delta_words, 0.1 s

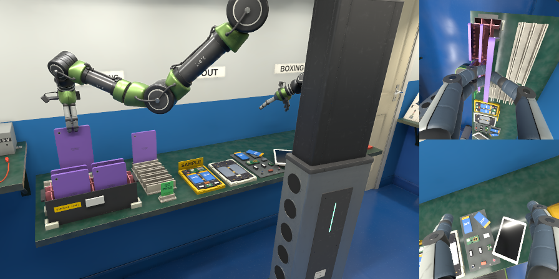R 364 424 1561, -20 76 62, 97 5 25, 126, tips 0 -75 146, 12 74 147, -12 74 147. L -499 386 1044, 7 99 -14, -47 16 87, 2, tips 0 9 144, 12 -10 146, -12 -10 147. Base. Camera 1542, 1 37 93, 100 -3 0

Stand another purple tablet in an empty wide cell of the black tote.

R right 0 L left 20 down 3 near 30 tipaway 0 close 2t500473484i500524487m500525486 B500500500
